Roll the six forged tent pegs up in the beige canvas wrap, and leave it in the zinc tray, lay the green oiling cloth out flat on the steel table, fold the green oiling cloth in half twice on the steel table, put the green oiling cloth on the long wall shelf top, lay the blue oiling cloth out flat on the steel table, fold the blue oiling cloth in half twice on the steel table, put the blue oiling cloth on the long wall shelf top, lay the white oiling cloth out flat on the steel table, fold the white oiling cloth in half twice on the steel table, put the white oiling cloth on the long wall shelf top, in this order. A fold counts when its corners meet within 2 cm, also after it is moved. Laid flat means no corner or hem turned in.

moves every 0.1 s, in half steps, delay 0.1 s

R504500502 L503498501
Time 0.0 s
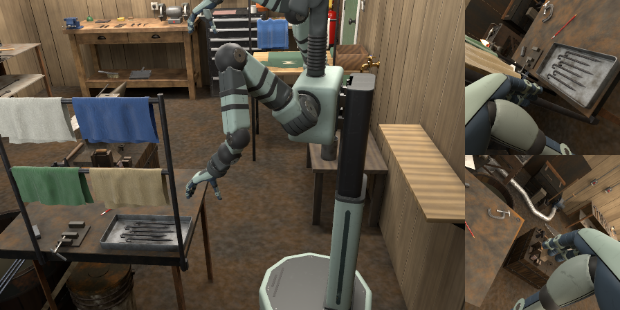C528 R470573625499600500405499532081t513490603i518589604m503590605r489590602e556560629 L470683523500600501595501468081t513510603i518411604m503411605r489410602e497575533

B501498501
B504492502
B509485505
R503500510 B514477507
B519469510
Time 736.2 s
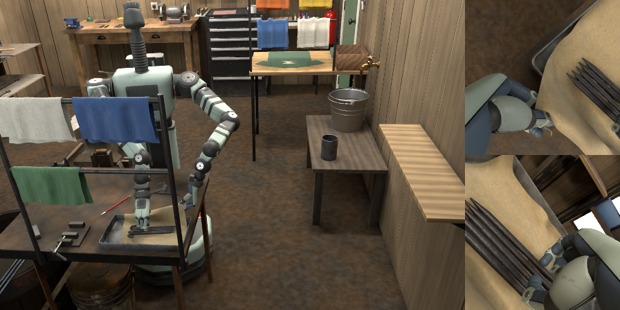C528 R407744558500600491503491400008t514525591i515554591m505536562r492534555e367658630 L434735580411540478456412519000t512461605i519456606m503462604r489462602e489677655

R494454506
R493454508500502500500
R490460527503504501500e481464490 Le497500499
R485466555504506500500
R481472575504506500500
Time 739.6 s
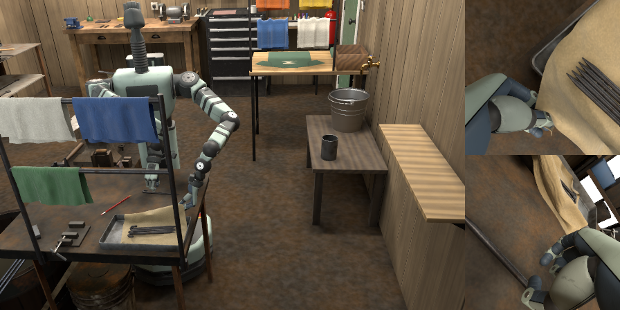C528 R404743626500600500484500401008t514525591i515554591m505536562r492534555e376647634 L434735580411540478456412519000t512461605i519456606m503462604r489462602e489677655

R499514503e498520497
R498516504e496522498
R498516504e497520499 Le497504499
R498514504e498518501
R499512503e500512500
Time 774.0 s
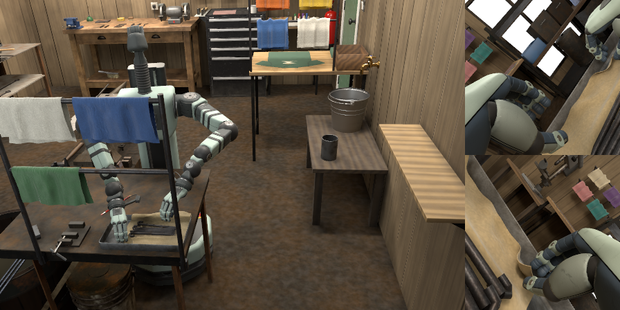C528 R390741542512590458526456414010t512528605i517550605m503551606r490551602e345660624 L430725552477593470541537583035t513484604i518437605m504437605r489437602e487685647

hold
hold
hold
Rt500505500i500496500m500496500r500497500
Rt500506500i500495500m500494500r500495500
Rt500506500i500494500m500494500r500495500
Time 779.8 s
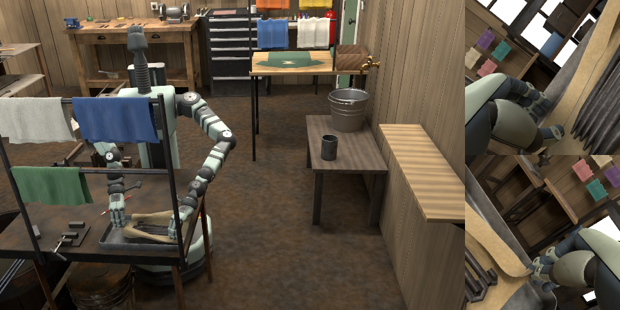C528 R387732551506594466516466407000t511541604i518543606m503539606r490538602e342648628 L436742544481587454534550580022t513476604i518443605m503441605r489443602e484697648

L496494493t501490498i500506499m500503499r500501500
L497494495t500499500i500503500m500503500r500502500
L498494497t500499500m500501500
L496494498t500493498i500505499m500503499r500501500
L497494499t499502501i501500500m500502500
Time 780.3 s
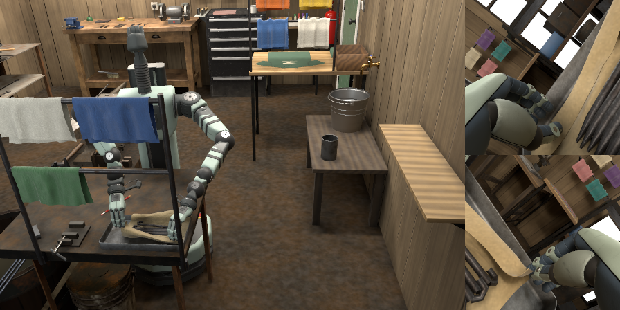C528 R387732551506594466516466407000t511541604i518543606m503539606r490538602e342648628 L435741542481587454534550580013t513471603i518447605m503444605r489445602e482696647

Lt500497499i500503499m500502500
Lt499506502i500497501m500500501
Lt500504501i500498501r500501500
hold
L497496502m500501500
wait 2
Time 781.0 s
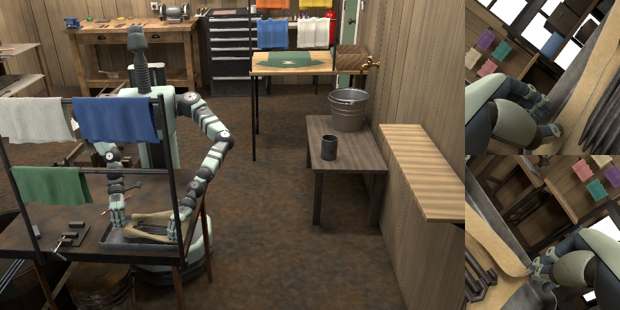C528 R387732551506594466516466407000t511541604i518543606m503539606r490538602e342648628 L435741542481587454534550580016t513475604i518446606m503447605r489446602e482696647

L499498503
hold
Lm500499500r500499500
R498496504 L498498504
R498494505 L497496506t500502500i500499500r500499500e498508501
R498492505 L497494511i500498500m500498500r500498500
R499488507 L494494515500502500500i500499500m500499500r500499500
R499486510 L494492517500504500500t500503500i500497500m500497500r500497500
R500484512 L491492521500504500500t500501500i500499500m500499500r500499500
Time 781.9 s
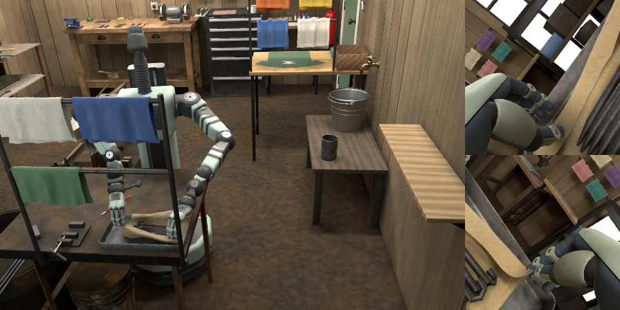C528 R387730552506594466516466407000t511541604i518543606m503539606r490538602e342646628 L434740544480587454534550580020t513477604i518445606m503445605r489444602e484696648

R500484512 L489492522t500504500i500496500m500496500r500496500
R501486513 L489494522500502500500t500501500i500499500m500499500r500499500
R500486512 L491496521t500504500i500496500m500496500r500496500
R498486513 L489496520t500501500i500499500m500499500r500499500
R498488513 L489494520t500504500i500496500m500496500r500496500
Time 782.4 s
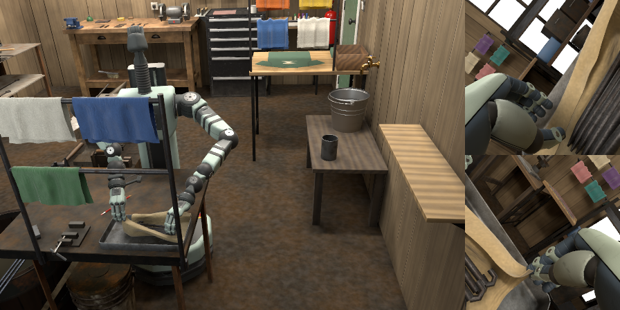C528 R387726554506594466516466407000t511541604i518543606m503539606r490538602e341643630 L432739550479587455536550579028t512480604i518440606m503440605r489440602e488696651

R500488512 L489494520t500501500i500499500m500499500r500499500
R500488512 L486496520t500504500i500497500m500496500r500497500
R500488512 L486496520t500501500i500500499m500499500r501500500
R500490512 L488496519t500504500i500497500m500497500r500497500
R499492510 L490498515t500501500i500499500m500499500r500499500
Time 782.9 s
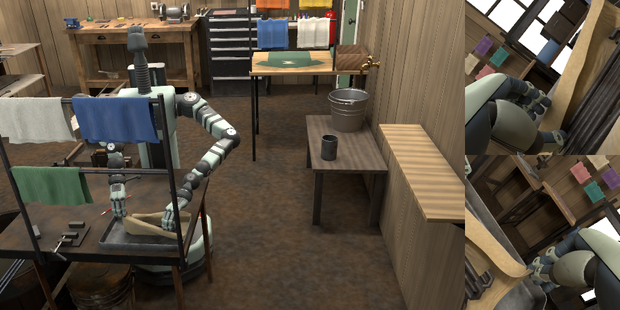C528 R388724557506594466516466407000t511541604i518543606m503539606r490538602e341640631 L429738554479587455536550579034t512484604i518438605m503437605r490437602e490696653

R499494507 L493498511t500503500i500497500m500498500r500497500
L495498507
hold
hold
hold
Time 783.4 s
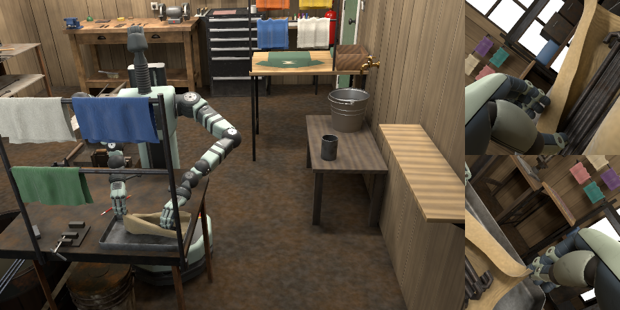C528 R388723558506594466516466407000t511541604i518543606m503539606r490538602e341640631 L428738556479587455536550579040t512487604i518435605m503435605r490434602e490696653

R498498504 L497498502t501501500i500499500m500499500r500499500
L495498503
L492496502498500501500t500503500i500497500m500497500r500498500e495508498
L489496501497500502500t500501500i499499500m500499500r500499500e493512499
L487498501t500504500i499496500m500496500r500496500
L487498501496500500500t500501500i500499500m500499500r500498500
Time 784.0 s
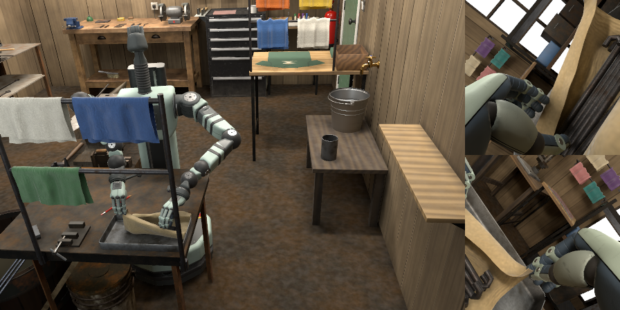C528 R388723558506594466516466407000t511541604i518543606m503539606r490538602e341639631 L426738556479586454535551578044t513489604i518433605m503433605r490432602e490697653

L487496498496500500500t500504500i500496500m500496500r500496500
L489496497497500502500t500501500i500499500m500499500r500499500
L489496497497500502500t500504500i500496500m500496500r500496500
L489498497496500500500t500501500i500499500m500499500r500499500
L488500495496500500500t500505500i500496500m500496500r500496500
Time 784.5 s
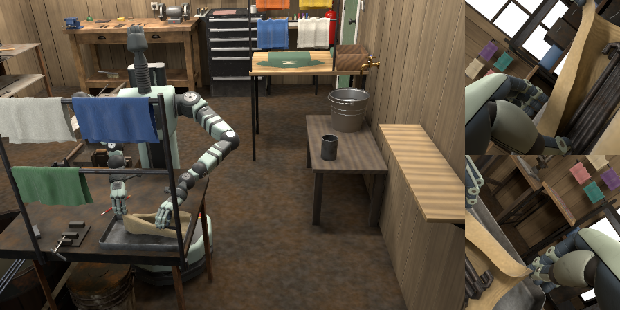C528 R388723558506594466516466407000t511541604i518543606m503539606r490538602e341639631 L423737555478584451535554577052t512493604i518428605m503428605r490428602e488698652

L490500494497500502500t500502500i500499500m500499500r500499500
L489498493t500505500i500496500m500496500r500496500
L490498490t500505500i500495500m500495500r500495500
L489498488
L489500485
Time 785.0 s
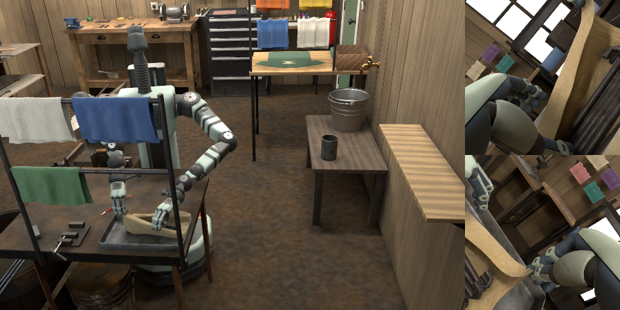C528 R388723558506594466516466407000t511541604i518543606m503539606r490538602e341639631 L420738552477583449534556576064t512499605i518422605m503422606r489422602e485699650

L491500484
L493502483t501501500
L496500484
L498498488
L501494490
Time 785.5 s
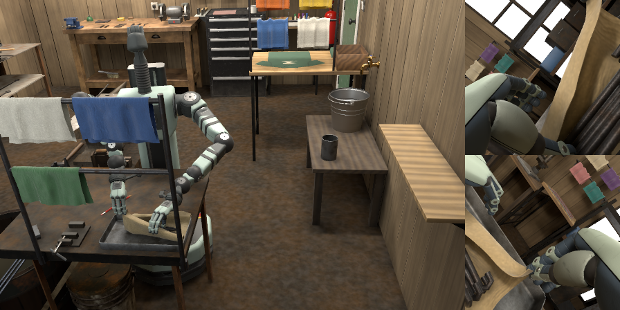C528 R388723558506594466516466407000t511541604i518543606m503539606r490538602e341639631 L419738548477583449534556576066t513500605i518422605m503422605r489421602e481699647

L504492491
L503492494
L501494497
L500496500
hold
